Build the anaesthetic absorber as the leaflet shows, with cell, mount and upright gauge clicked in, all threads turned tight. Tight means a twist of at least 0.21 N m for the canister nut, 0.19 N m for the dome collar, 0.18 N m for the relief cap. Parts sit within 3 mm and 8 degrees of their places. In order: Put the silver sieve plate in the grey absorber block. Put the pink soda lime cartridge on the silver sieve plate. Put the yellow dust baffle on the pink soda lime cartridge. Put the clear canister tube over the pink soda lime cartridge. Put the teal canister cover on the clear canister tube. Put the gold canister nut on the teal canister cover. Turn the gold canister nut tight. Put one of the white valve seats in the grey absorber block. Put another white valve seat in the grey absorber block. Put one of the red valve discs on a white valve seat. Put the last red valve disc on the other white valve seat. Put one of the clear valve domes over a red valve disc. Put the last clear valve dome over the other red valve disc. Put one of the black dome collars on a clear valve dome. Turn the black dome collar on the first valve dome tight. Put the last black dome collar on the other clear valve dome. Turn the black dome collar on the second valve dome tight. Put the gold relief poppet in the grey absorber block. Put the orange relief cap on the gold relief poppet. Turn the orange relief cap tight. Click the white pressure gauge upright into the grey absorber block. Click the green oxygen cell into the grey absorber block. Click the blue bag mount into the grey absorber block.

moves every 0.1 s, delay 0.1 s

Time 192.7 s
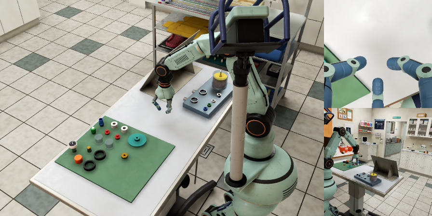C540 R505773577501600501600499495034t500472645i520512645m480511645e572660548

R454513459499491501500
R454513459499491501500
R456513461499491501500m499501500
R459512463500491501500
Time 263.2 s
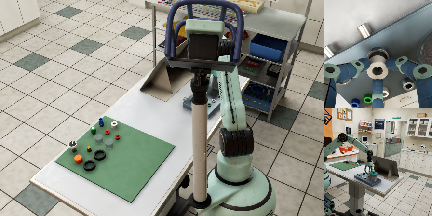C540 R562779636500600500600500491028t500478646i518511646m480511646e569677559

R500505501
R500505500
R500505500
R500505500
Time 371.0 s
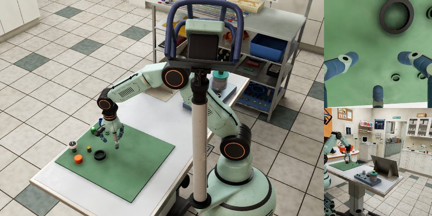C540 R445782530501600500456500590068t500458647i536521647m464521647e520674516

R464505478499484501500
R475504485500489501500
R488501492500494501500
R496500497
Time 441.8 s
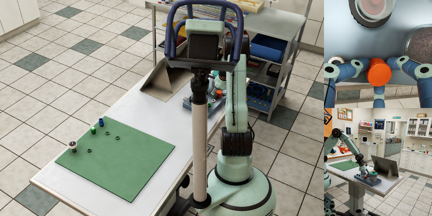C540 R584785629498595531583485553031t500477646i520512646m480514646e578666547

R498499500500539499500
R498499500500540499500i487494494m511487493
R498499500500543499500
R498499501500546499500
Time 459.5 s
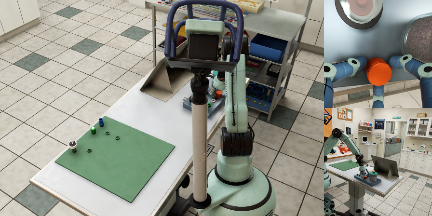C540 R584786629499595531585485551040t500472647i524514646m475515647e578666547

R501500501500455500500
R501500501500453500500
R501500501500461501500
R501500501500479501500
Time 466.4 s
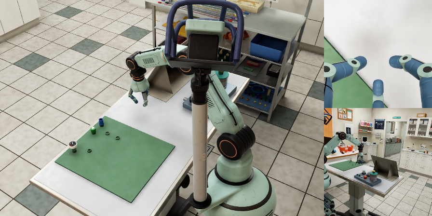C540 R474771592506600504600494498040t500472646i524514647m476514647e533675538

R443504506498495503500
R450507506498496503500
R465511505499498503500
R480514503499499503500
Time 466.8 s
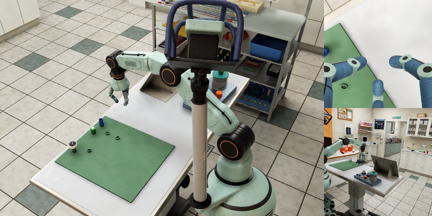C540 R450772595503600501600497506040t500472646i524514647m476514647e517694543

R492509501
hold
hold
hold
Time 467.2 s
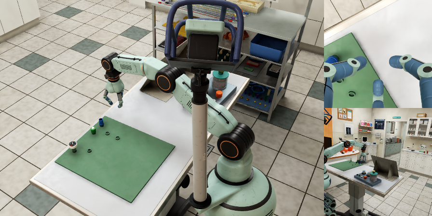C540 R444776595500600500600500507040t500472646i524514647m476514647e514701545

R500501501 B498501499
B492505498
B483511496
B474517493
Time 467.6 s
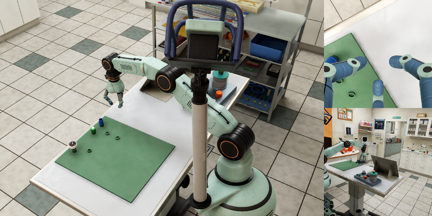C540 R445776595500600500600500506040t500472646i524514647m476514647e514701543

B466522490
B459527489
B454531487
B449534486
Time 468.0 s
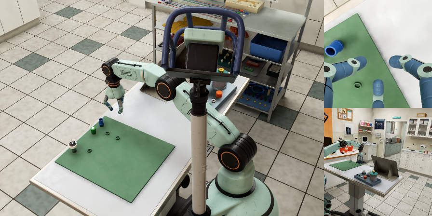C540 R446776582500600500600500504040t500472646i524514647m476514647e514701529

B446536485
B445536485
B445536484
B445536484
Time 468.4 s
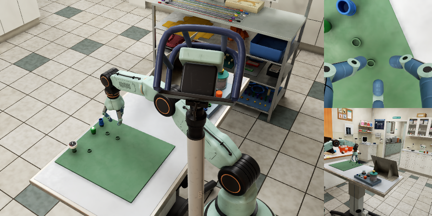C540 R448776560500600500600500499040t500472646i524514647m476514647e513701504

B449534486
B452532487
B458528489
B465523490
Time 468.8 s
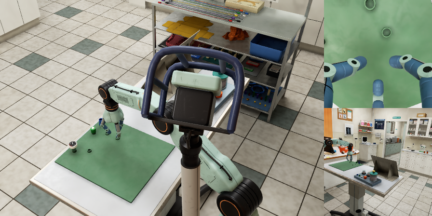C540 R449776538500600500600500495040t500472646i524514647m476514647e512701480

B472518492
B480513494
B489507497
hold
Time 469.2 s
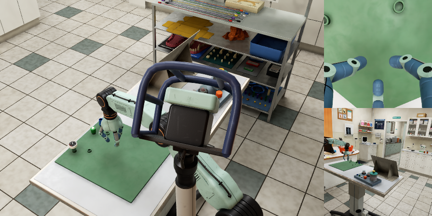C540 R449776526500600500600500492040t500472646i524514647m476514647e510701466

B500502499
B500506497
B499510495
B499513494
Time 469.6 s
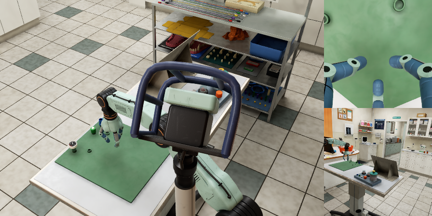C540 R449776526500600500600500492040t500472646i524514647m476514647e509701465

B498516492
B498519491
B498522489
R499500499 B498525488
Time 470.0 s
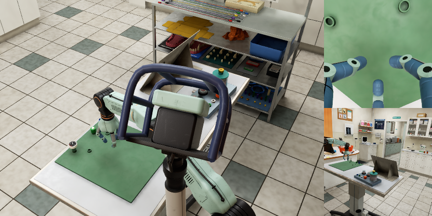C540 R445776526500600500599500489040t500472646i524514647m476514647e505701463

B498527487
B498529486
B497531485
B497533484
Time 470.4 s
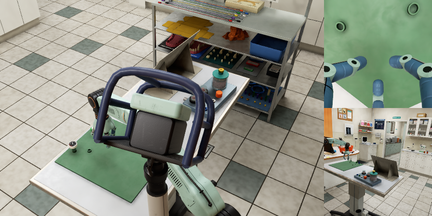C540 R439776525500600500599500486040t500472646i524514647m476514647e496701461

B497535483
B497537482
B497538481
B498539481
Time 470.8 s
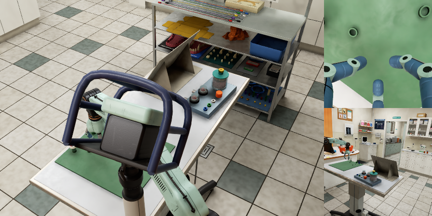C540 R432776525500600500598500481040t500472646i524514647m476514647e486701458

B498539481
B497539481
B497540480
B497539481
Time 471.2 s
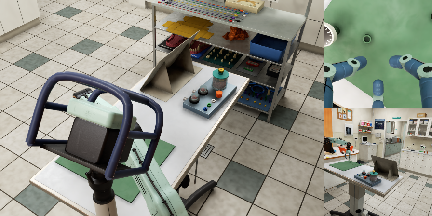C540 R423776526500600500597500475040t500472646i524514647m476514647e473701455

B497539481
B497538482
B497536482
B497535482
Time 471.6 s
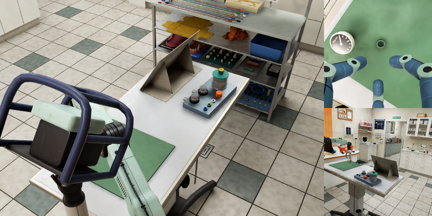C540 R414776526500600500595500469040t500472646i524514647m476514647e460701453

B498534483
B498532485
B498530486
B498527487
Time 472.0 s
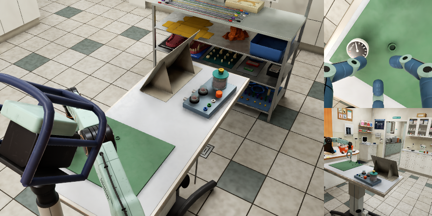C540 R407776528500600500594500465040t500472646i524514647m476514647e449701452

B498525488
B498522489
B498519490
B498516492
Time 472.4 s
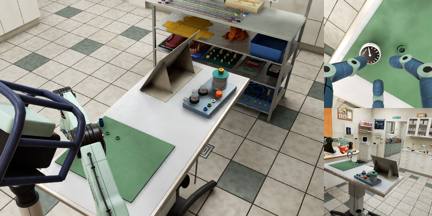C540 R401776529500600500592500461040t500472646i524514647m476514647e441701452

B499513494
B499510495
B499507496
hold
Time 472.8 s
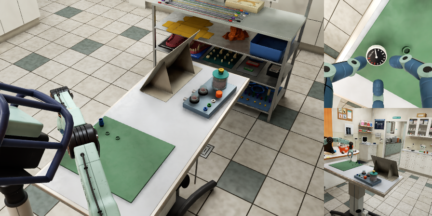C540 R399776529500600500591500459040t500472646i524514647m476514647e437701452

hold
hold
hold
hold
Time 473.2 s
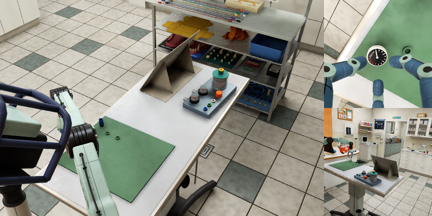C540 R399776529500600500591500459040t500472646i524514647m476514647e436701452

Rt500498501i501501500m499500500
R500504501t500494501i505503500m495503500
R499507501t500494500
R499511502m496502500
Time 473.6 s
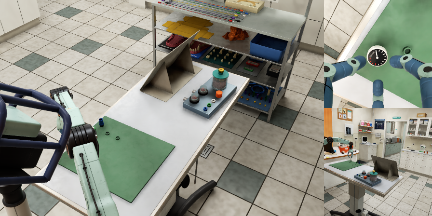C540 R399777529500600500591500459044t500470647i526515647m474515647e436701452

R499512502
R499512502
R499511501
R500510500
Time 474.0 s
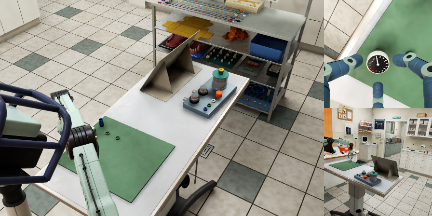C540 R398781530500600500591500459052t500466646i529517647m471517647e435704453

R500508500
R500506500
R500505500
R500503500
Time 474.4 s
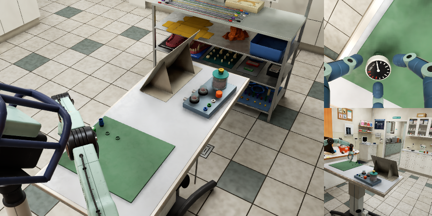C540 R398785530500600500591500459052t500466646i529517647m471517647e435705454

hold
hold
Rt500505500i495497500m505497500
hold
Ri495497500
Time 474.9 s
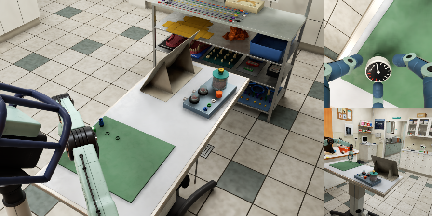C540 R398786530500600500591500459050t500467646i528516647m471517647e435705454

Rt500505500i495497500m505497500
Ri495497500m505497500
Rt500504500i495497500m505497500
Rt500502499i495497498m504498498
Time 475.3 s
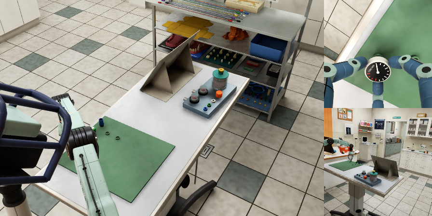C540 R398786530500600500591500459038t500473647i523513647m477513647e435705454

Rt500509496i487493493m512493494
Rt500515494i479488489m520489490
Rt500517493i478488488m522488489
R500498500t500517493m522488489
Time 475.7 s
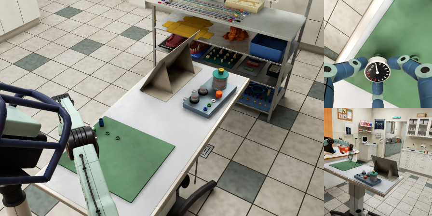C540 R398786530500600500591500459034t500474646i521512646m478512646e435705454

R500488500
R503478500
R514475501
R528478502
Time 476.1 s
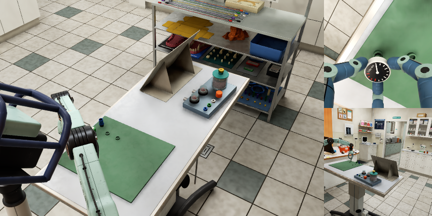C540 R398781530500600500591500459034t500474646i521512646m478512646e436703453

R544483503500503500500
R556489504500506500500
R563493504500507500500
R565496504500507500500
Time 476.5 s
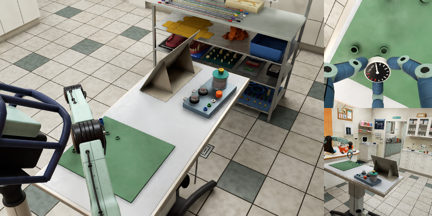C540 R416774532500600500589500455034t500474646i521512646m478512646e445694451

R564497504499507499500
R563497504499506499500
R563498504500505500500
R564498504500505500500
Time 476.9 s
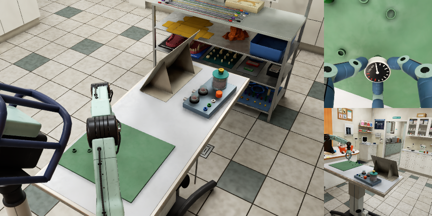C540 R444772533500600500584500446034t500474646i521512646m478512646e458688450

R565497504500506499500
R564498504500506499500
R560498504500506500500
R555498503500505500500
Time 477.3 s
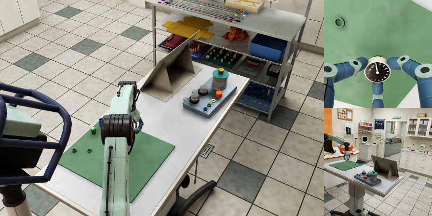C540 R472771535500600500580500439034t500474646i521512646m478512646e471687451

R544498502500504499500
R530499502
R514500501500501499500
Ri479487489
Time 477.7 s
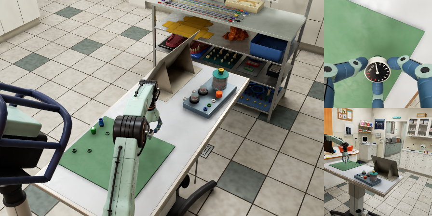C540 R491771536500600500576500435034t500474646i521512646m478512646e480690452

hold
R500500500
hold
B500498500
